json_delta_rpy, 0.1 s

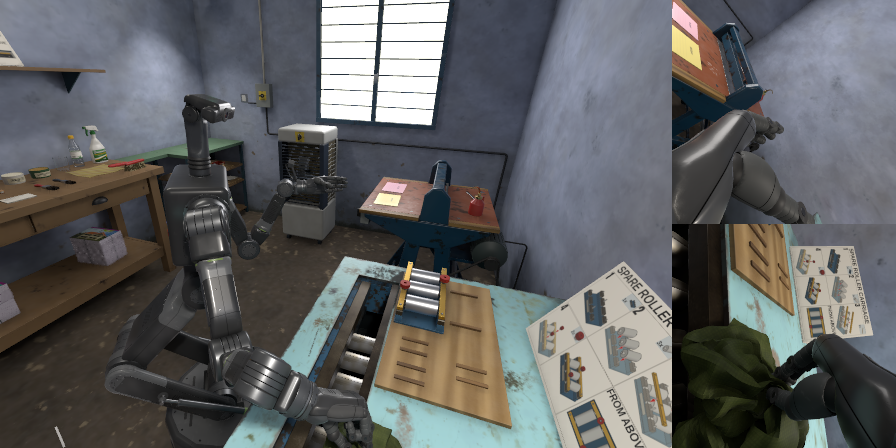R 257 -744 64, 22 -50 -84, 97 19 14, 1, tips 22 40 125, 26 59 128, 9 53 128, -10 42 57, -22 41 51. L 521 143 260, 65 -75 10, -76 -65 4, 96, tips 15 12 123, 21 -106 124, 4 -106 125, -13 -107 122, -28 -104 102. Base. Camera 100 -1043 651, 30 86 -42, 95 -32 3

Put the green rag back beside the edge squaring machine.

{"right": {"grip": 0.37, "thumb": {"thumb_x": 11.6, "thumb_y": 9.5, "thumb_z": -12.0}, "index": {"index_x": 1.6, "index_y": 24.5, "index_z": -18.1}, "middle": {"middle_x": 1.0, "middle_y": 37.0, "middle_z": -17.5}, "ring": {"ring_x": -4.9, "ring_y": 39.5, "ring_z": 24.4}, "little": {"little_x": -8.8, "little_y": 18.7, "little_z": 28.5}}}
